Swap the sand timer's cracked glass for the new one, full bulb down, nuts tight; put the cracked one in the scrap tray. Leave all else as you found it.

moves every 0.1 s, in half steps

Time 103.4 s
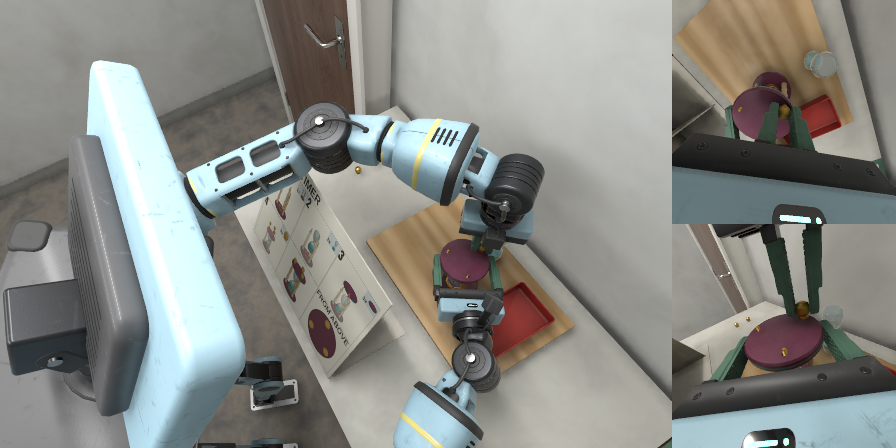C560 R547687331508514599600500491095e488684221 L554682333500600501599500485016e483630362

L500500500500384500500
L500500500500382500500
L500500500502382501500
L500500500502382501500e501488494
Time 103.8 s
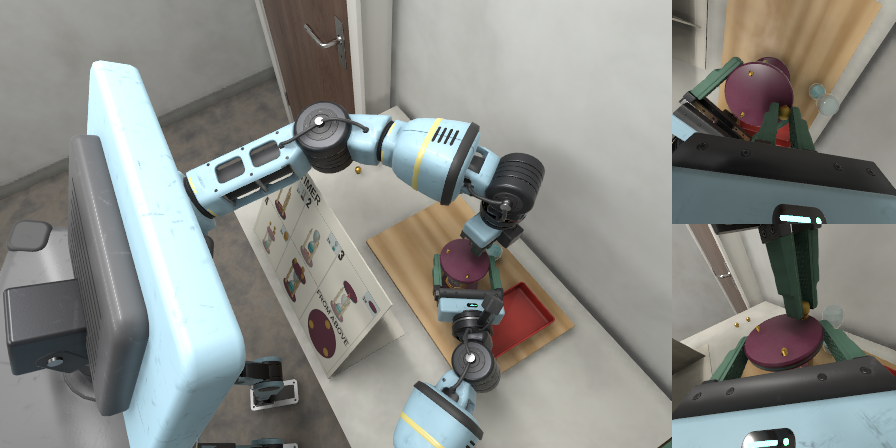C560 R547687331508514599600500491095e488685221 L554682333499600500574500568016e483629362

L500500500503382499500
L500500500501382498500
L500500500501382498500
L500500500500384500500
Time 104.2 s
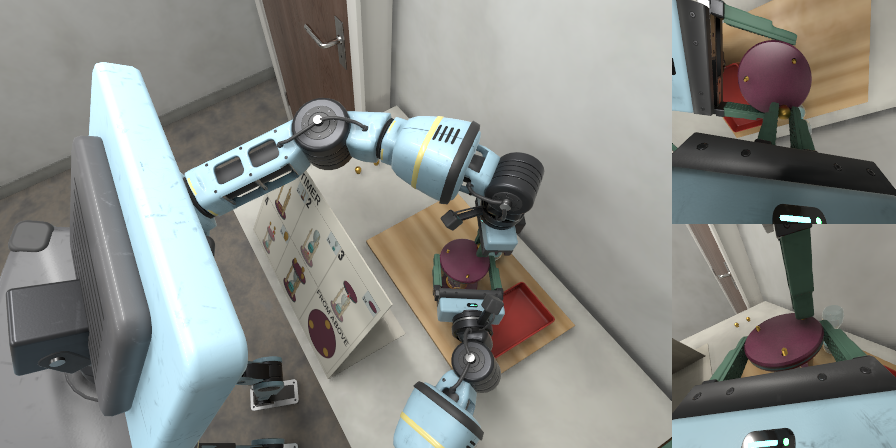C560 R547687331508514599600500491095e488685221 L554682332500600500494500600016e483627362

L500500500502384501500
L500500500502382501500
L500500500502384501500
L500500500502384501500e498486495
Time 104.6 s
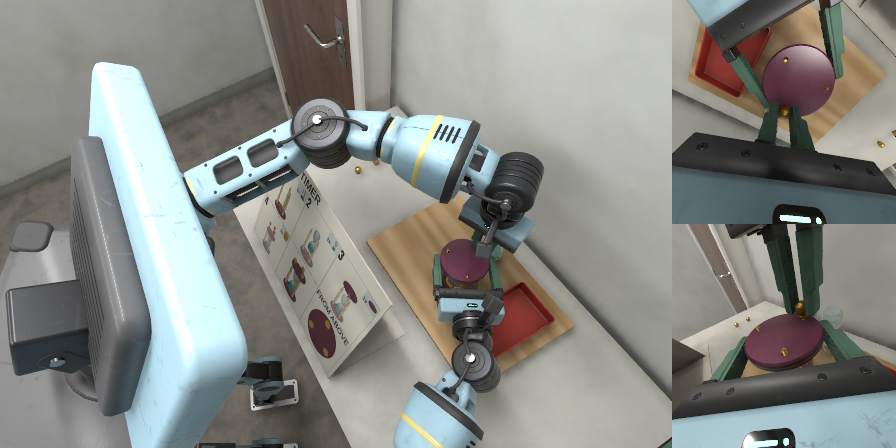C560 R547687331508514599600500491095e488685221 L554682332500600499418500558016e483626362

L500500500502382501500
L500500500502382501500
L500500500502382501500
L500500500501382498500
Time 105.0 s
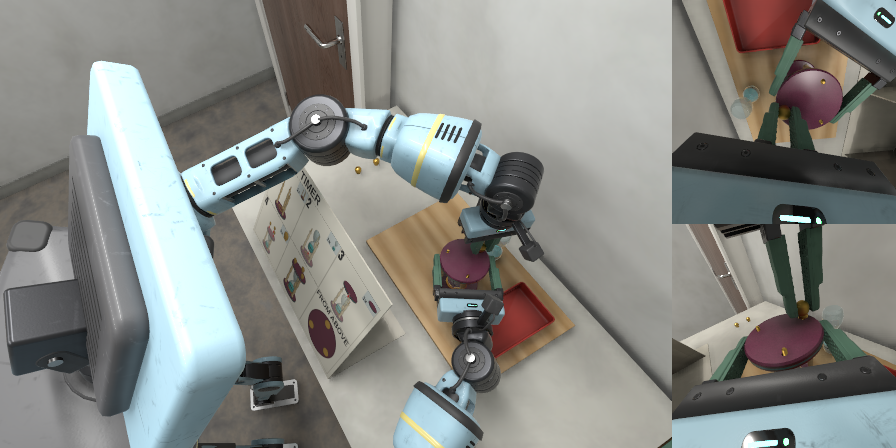C560 R547687331508514599600500491095e488685221 L554682332500600499404500473016e482624361

L500500500501384498500
L500500500500390500500
L500498500500432500500
L500496500
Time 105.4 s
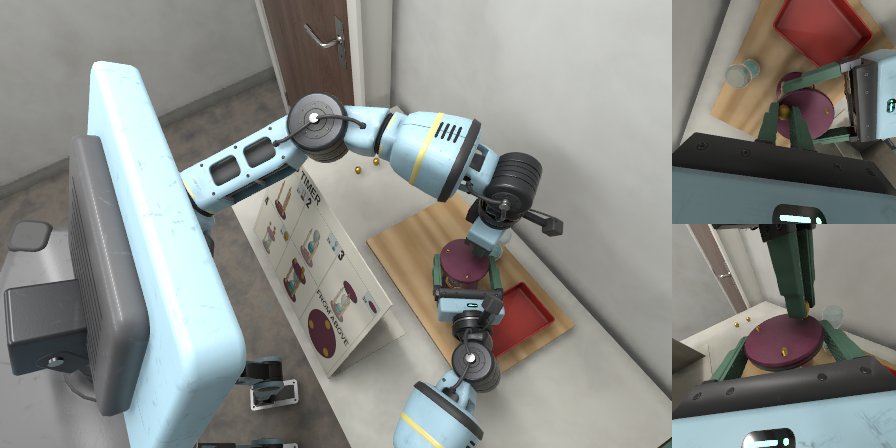C560 R547687331508514599600500491095e488685221 L554682332501600500439500421016e482622361

L500496500
L500494500499500502500
hold
L500500500500500500500
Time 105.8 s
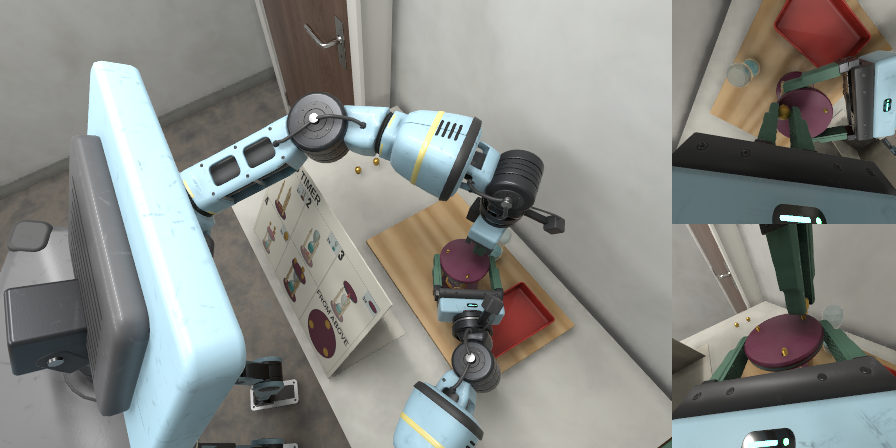C560 R547687331508514599600500491095e488685221 L554681332500600499439500421016e482622361

hold
L500500500
L500496500
L499488502500506500500
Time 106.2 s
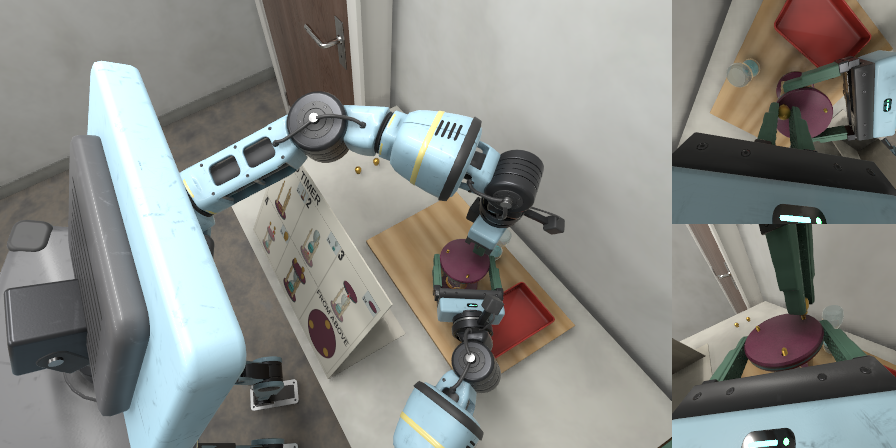C560 R547687331508514599600500491095e488685221 L554680333500600499439500421016e482621361

L496478507500516500500
L484480530500542500500
L469488556500572500500e471484555
L459500575500594500500
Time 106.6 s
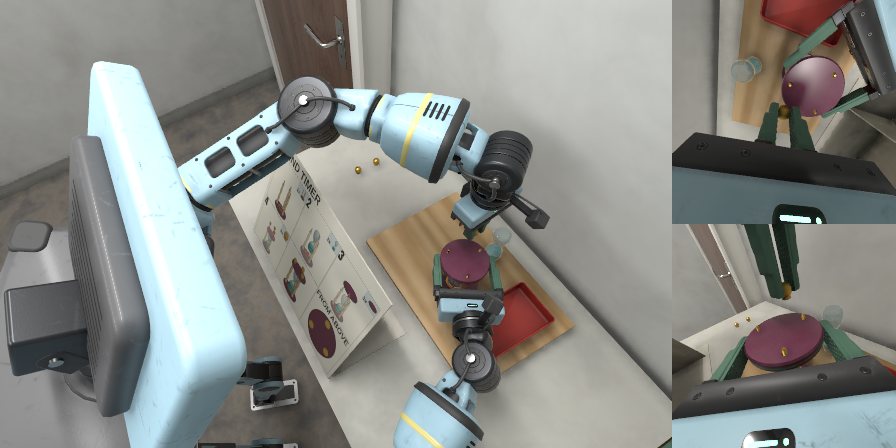C560 R547687331508514599600500491095e488685221 L549677341501600500412500452016e478619367

L451510585499606502500
L451518585499608502500
L453522586499610502500
L454524580500608500500
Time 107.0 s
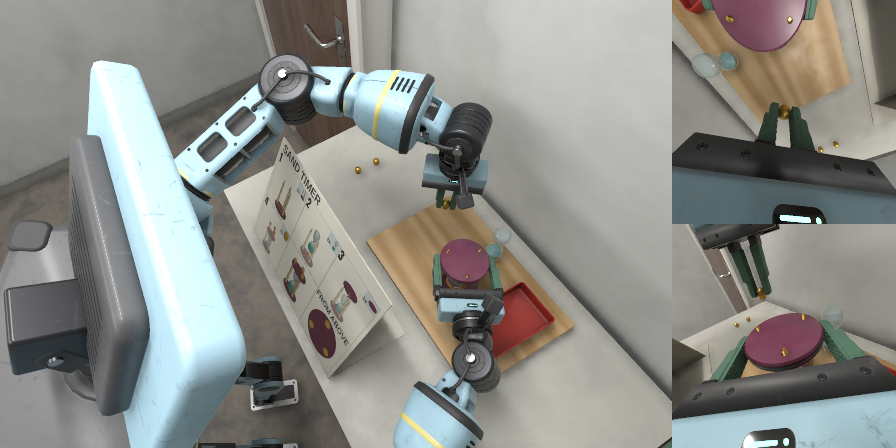C560 R547687331508514599600500491095e488685221 L540680358500600500402500522016e468622385

L454526580500606500500e451536565
L457528579499604502500
L458532577499602502500
R500498500 L459532575498602499500
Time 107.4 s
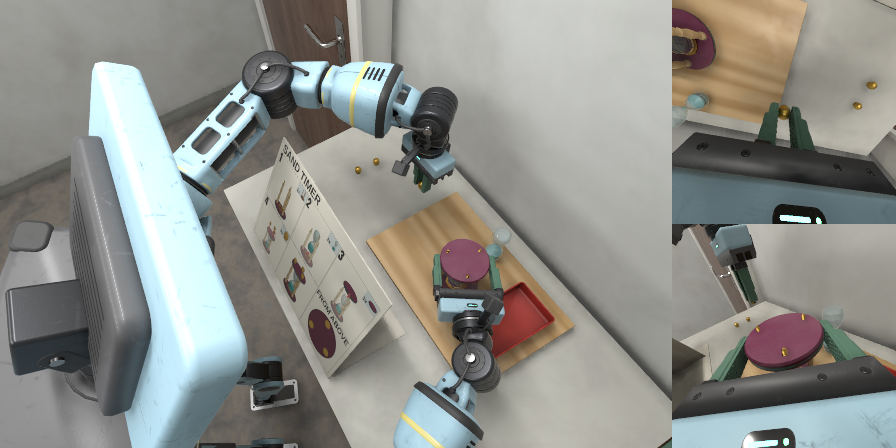C560 R547687331508514599600500491095e488685221 L529688377499600500456500590016e457629397

R500494500 L460534574498600499500
R500490500 L459536571500600500500
R500490500 L460538569500598500500e456516529
R500490500 L462542568500598500500e460516524
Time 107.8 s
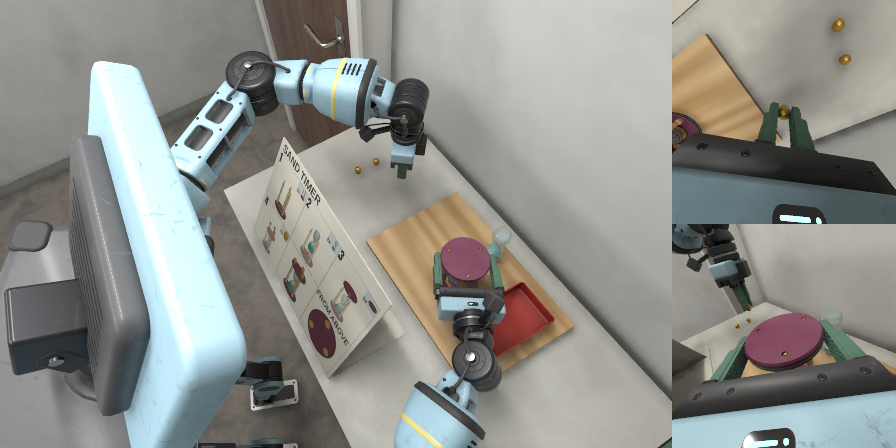C560 R547685331509514599600500491095e489684220 L520696393500600500530500596016e446634405

R498488499 L464548565500598500500e459520522
R500490500 L464554565500600500500e463522519
R500486500 L471556555500598500500
R500488500 L475568543500596500500
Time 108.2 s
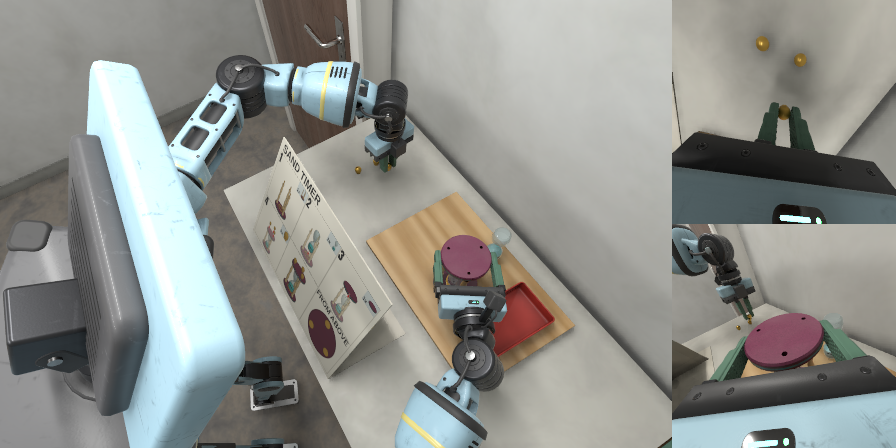C560 R546683331509514599600500491095e489683220 L513709406500600501587500550016e438639410

R500482500 L484560526500572500500
R500478500 L493544510500536500500
R500484500 L499524502500512500500
L500508500500504500500
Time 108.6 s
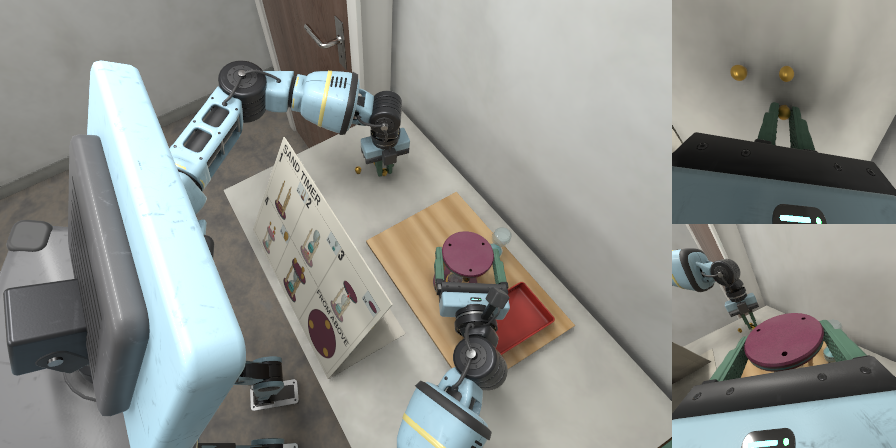C560 R547679331508514599600500491095e491681219 L512717408500600501597500526016e437642410

R500498500
hold
L500500500
L500504500
L500508500
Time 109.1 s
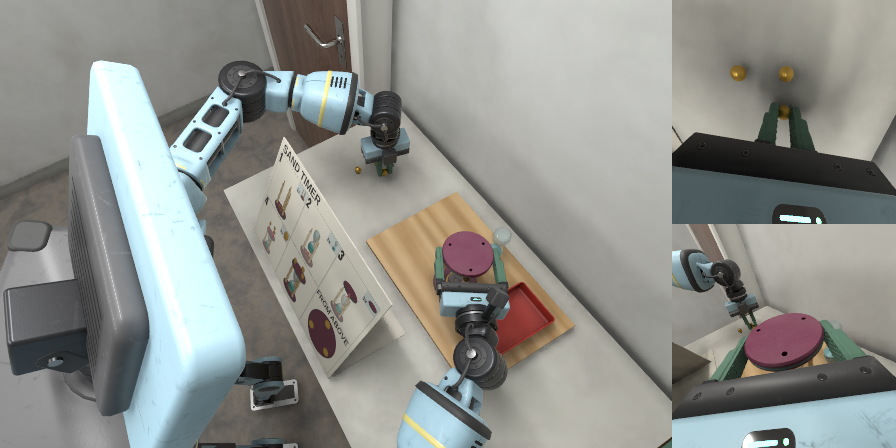C560 R547679331508514599600500491095e491681219 L512717409500600501597500525016e437643410

L501510498
L501510498
L498510499
L498510499
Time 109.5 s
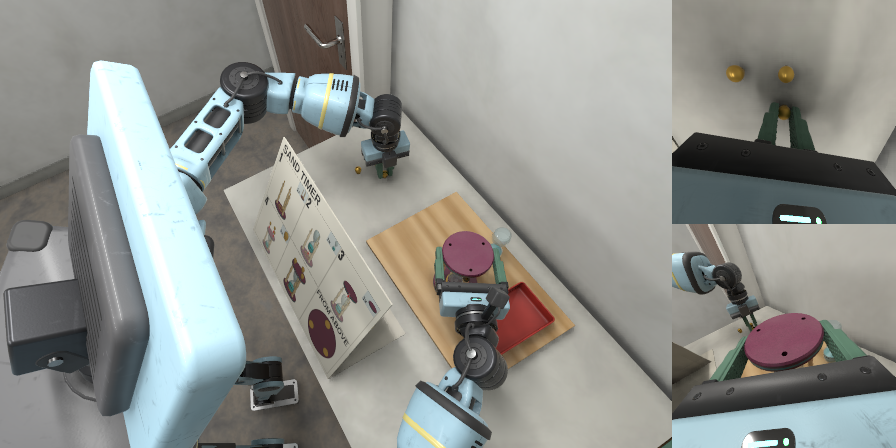C560 R547679331508514599600500491095e491681219 L512719408500600501597500525016e437643410

L500500500
hold
hold
hold
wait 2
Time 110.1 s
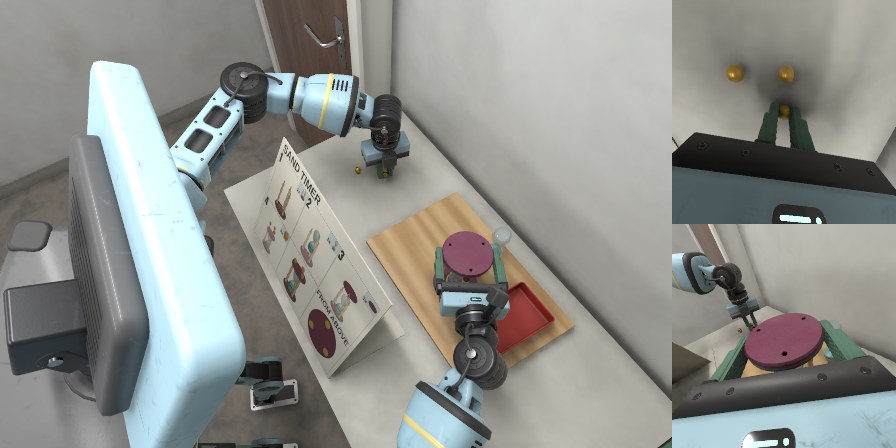C560 R547679331508514599600500491095e491681219 L512719408500600501597500525016e437643410

R499494488 L500500500498500499514
R497488471 L500498500
R495482444 L498488499
R494478420 L499472497
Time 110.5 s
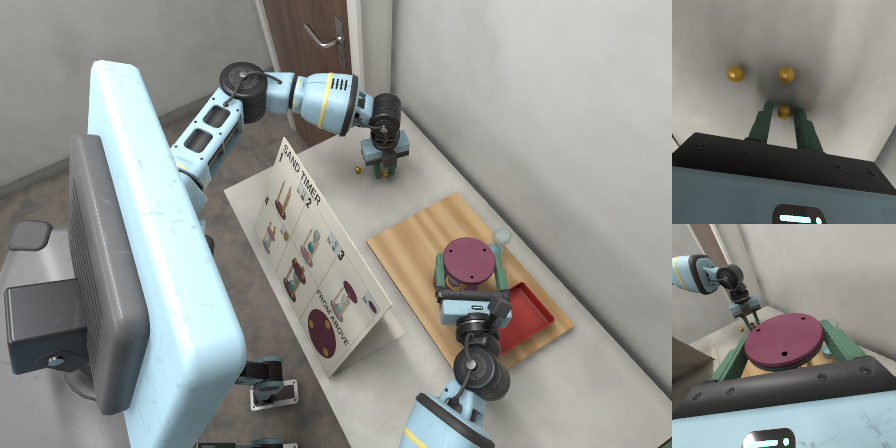C560 R546677324509514599600500491095e491681212 L512718408500600500597500525030e437643410

R493480401 L506448489499494497500
R491484392 L511430479496486495504
R489490391 L518424457493482492500
R491496392 L526426437494478490503
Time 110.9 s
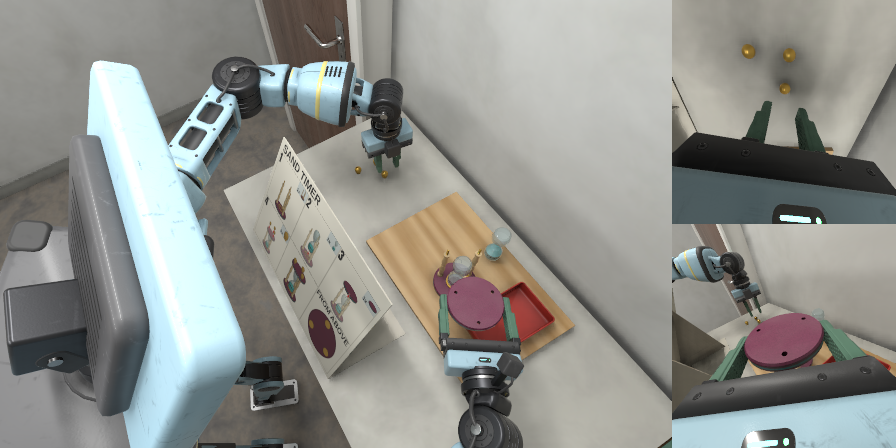C560 R544673301509514599600500491095e489682190 L514704403505600497594497534034e435640411

R492504399 L532434424494476490500
R493510409 L537440420491478491500e526476489
R495516436 L536446417489478490500
R497518467 L536448413489476490505
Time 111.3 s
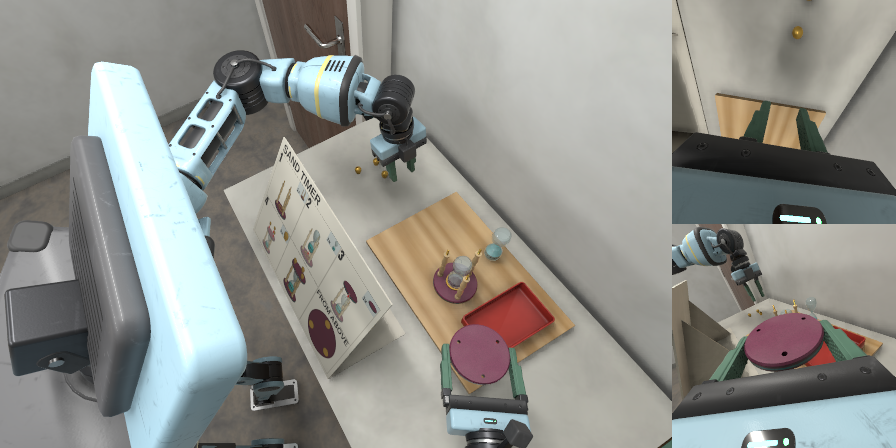C560 R542675282509514599600500491095e483685176 L521691385513599493586492550037e439635409

R499510488 L537452411488476492500
L540456410488478492503
L540462410488478492500
L539464408488478492503e543478473
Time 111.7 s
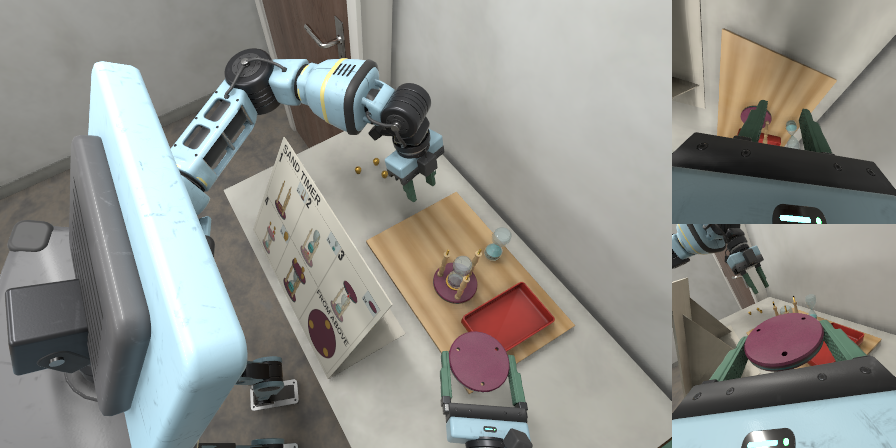C560 R542676281508514599600500492095e482685175 L530681365521597487575492565045e448632404

L540468406487478491500e541476469
L541472404487478491500
L539480403487478491500
L541488404486478493505
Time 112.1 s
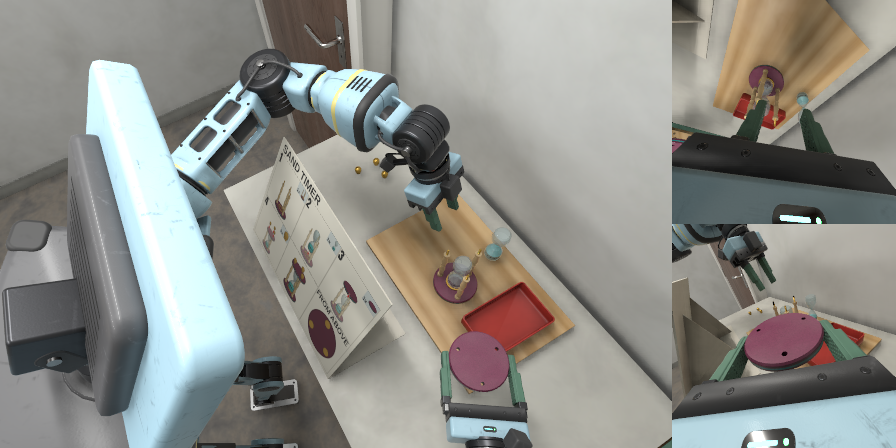C560 R542677281508514599600500491095e482685175 L539675344530594482563495578048e458628396

L536504413488480494500
L531520428489482494500
L519528456491488495500
L509526482493494496500e504504497
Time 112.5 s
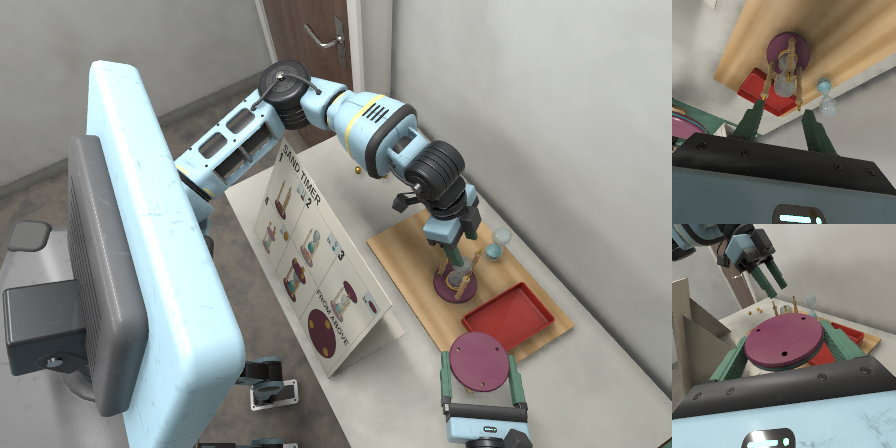C560 R542677281508514599600500491095e482685175 L545678329536591479552499586053e466629389

L502514496e500500500
hold
hold
L500502500500498500500
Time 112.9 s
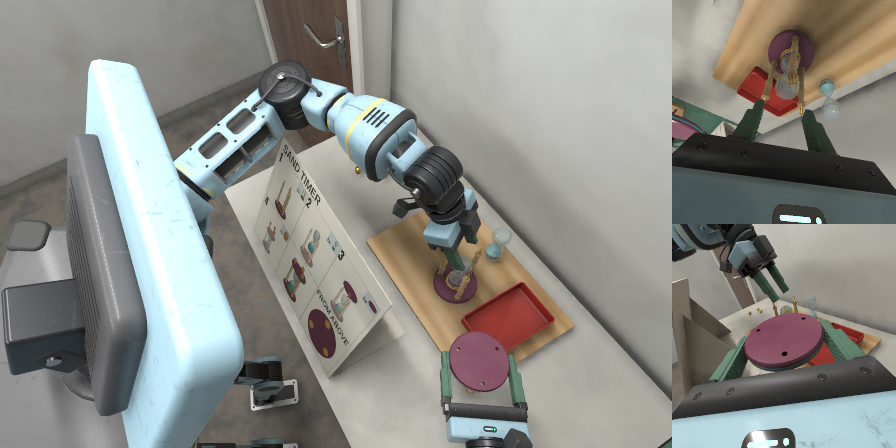C560 R542676281508514599600500491095e482685175 L546680328537590478551500586053e466629389

hold
hold
hold
Le499482497
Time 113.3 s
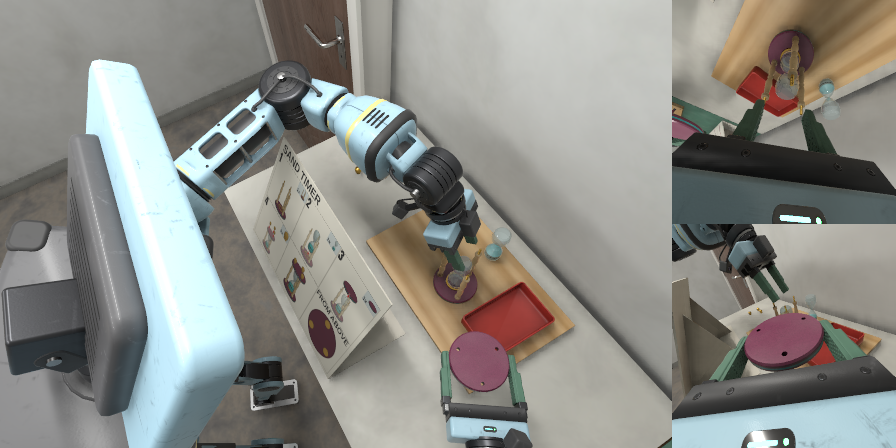C560 R542676281508514599600500491095e482685175 L546680328537590478550500586053e466629389

Re501500498 Le497464494
L498500499e497456489
Le495454488
Re498506504 Le496456487
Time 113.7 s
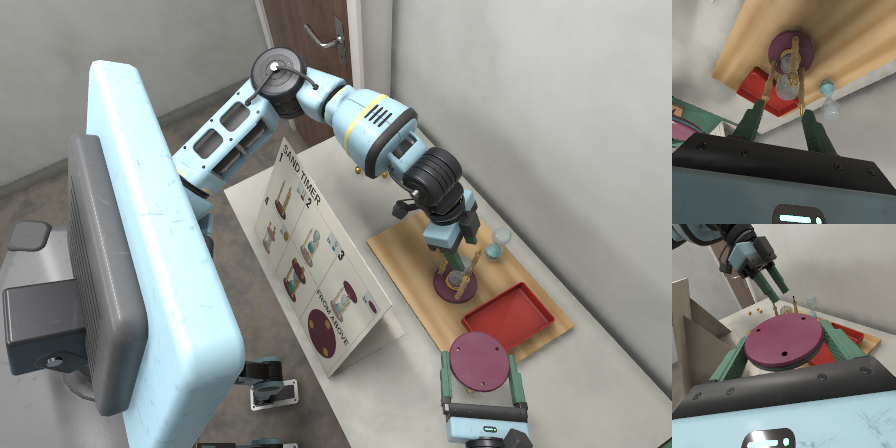C560 R542676281508514599600500491095e482685175 L546680328537590478550500586053e465620387

Le498458483
Le496458482
Le498458478
Le498462478
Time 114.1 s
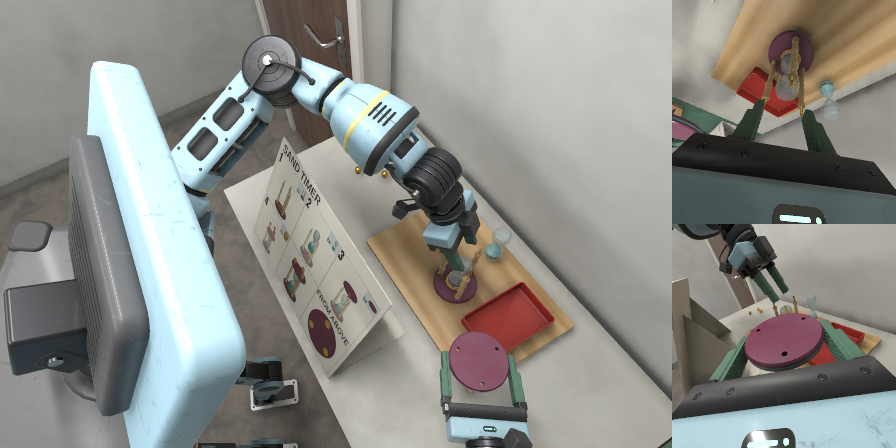C560 R542676281508514599600500492095e482686176 L546680328537590478550500586053e464611383

hold
hold
hold
hold
L499514502502502501497
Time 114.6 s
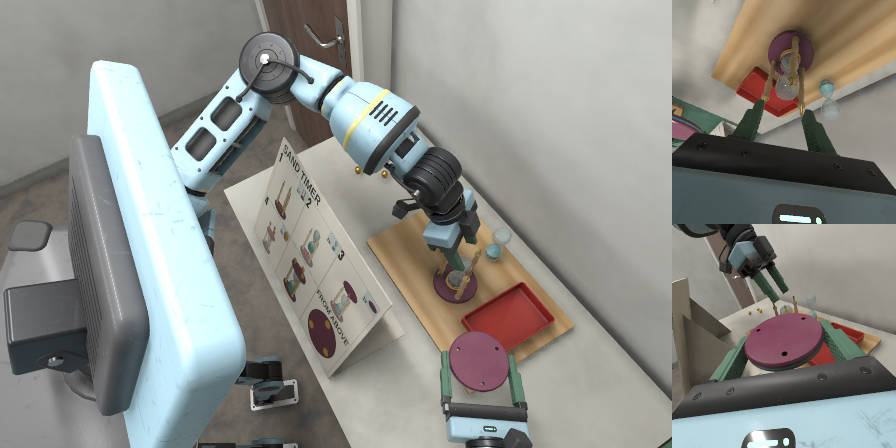C560 R542676281508514599600500492095e482686176 L546680328537590478550500586053e464608382

L501530503e510528507
L502548501e512548515
L501560503e512544511
L499552502e512532504
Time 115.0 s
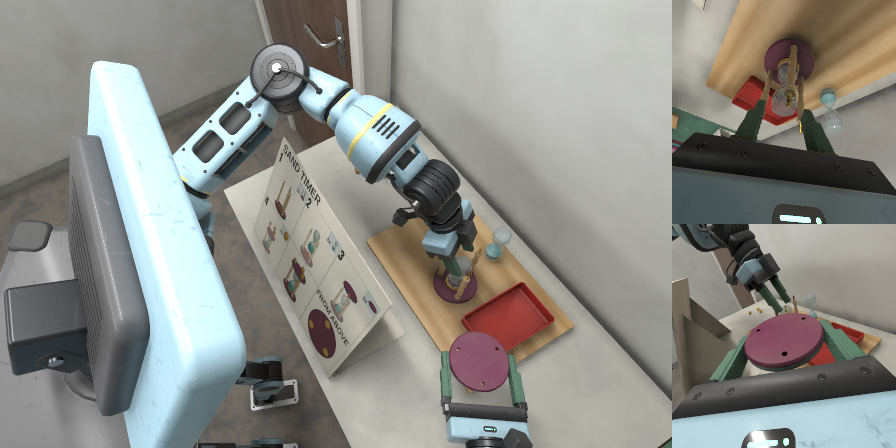C560 R542677281508514599600500491095e482686176 L546690329536591479551500586050e467616384

L498534499e507524504
L498518499e505518503
L500506500
hold
